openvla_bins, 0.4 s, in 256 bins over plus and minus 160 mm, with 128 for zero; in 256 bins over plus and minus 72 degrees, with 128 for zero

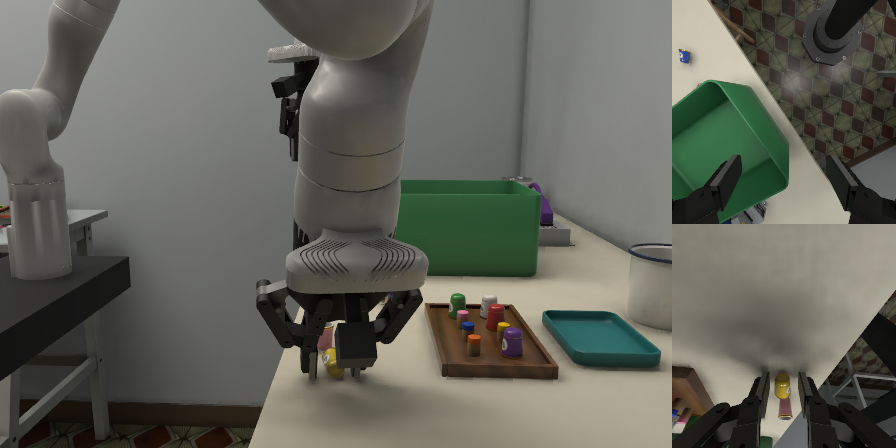R -1 111 516, -6 80 60, -99 2 -12, 31. L -27 -113 952, 1 99 11, -80 -6 60, 85. Camera 232, 0 -98 -19

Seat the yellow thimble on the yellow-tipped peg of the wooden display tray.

128 128 128 128 128 128 40 128 128 128 128 128 128 255
